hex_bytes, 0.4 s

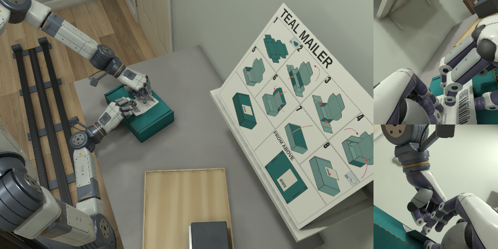R -210 1001 747, 66 46 59, 34 -89 31, 21, tips 15 28 124, 24 64 126, 6 64 126, -10 41 66, -21 39 59. L -164 1014 786, 31 94 -14, -85 34 40, 0, tips 21 -44 80, 17 -48 124, 6 -43 74, -10 -40 66, -22 -39 60. Base. Camera 1096, 0 83 55, 100 0 0

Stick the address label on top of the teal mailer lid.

8047FC7C3800800800C6980080C80B8008008008008008008008008008008008008958467F1800800800FFF800800800800800800800800800800800800800800800800800800
